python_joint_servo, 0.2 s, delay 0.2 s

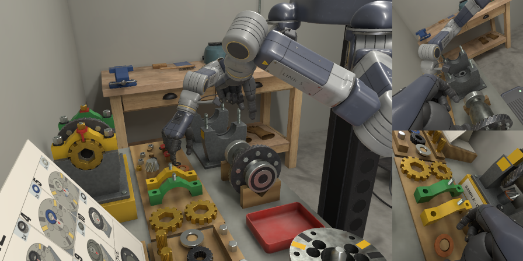R joints 27 63 -82 87 49 -61 23, 539 -7 57, 0 0 -100, 79 61 0, 38, tips 15 10 124, 15 83 125, 6 44 74, -10 40 66, -21 39 60. L joints 51 77 -58 86 117 -105 -40, 410 185 255, -26 -7 -96, -2 100 -7, 25, tips 15 -19 125, 15 -74 125, 7 -43 74, -10 -40 66, -21 -39 59. Torso joints 592. Base. Camera 720 835 505, -25 -89 -39, -96 29 -5
right.servo_j([0.468, 1.100, -1.433, 1.525, 0.852, -1.069, 0.395])
right.gripper.move(0.038)
right.move_thumb(0.015, 0.010, 0.124)
right.move_index(0.015, 0.083, 0.125)
right.move_middle(0.006, 0.044, 0.074)
right.move_ring(-0.010, 0.040, 0.066)
right.move_little(-0.021, 0.039, 0.060)
left.servo_j([0.884, 1.352, -1.014, 1.496, 2.042, -1.828, -0.694])
left.gripper.move(0.025)
left.move_thumb(0.015, -0.019, 0.125)
left.move_index(0.015, -0.074, 0.125)
left.move_middle(0.007, -0.043, 0.074)
left.move_ring(-0.010, -0.040, 0.066)
left.move_little(-0.021, -0.039, 0.059)
torso.move(0.592)
base.move(0.000, 0.000, 0.000)

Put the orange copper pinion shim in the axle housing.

right.servo_j([0.468, 1.079, -1.444, 1.512, 0.835, -1.050, 0.390])
right.move_thumb(0.015, 0.011, 0.124)
left.move_middle(0.007, -0.043, 0.075)
left.move_ring(-0.010, -0.041, 0.066)
